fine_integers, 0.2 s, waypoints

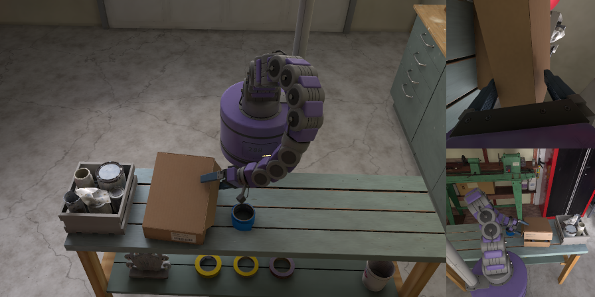R 399 -190 125, -15 -88 -45, 36 -47 80, 94. Base. Camera 1392 -115 1288, -71 -2 -70, -3 100 0
39906,-18992,12536,20406,2828,-3887,9354,0,0,0

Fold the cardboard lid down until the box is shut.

38730,-18866,9566,20741,1727,-2373,9400,1,-5,-2
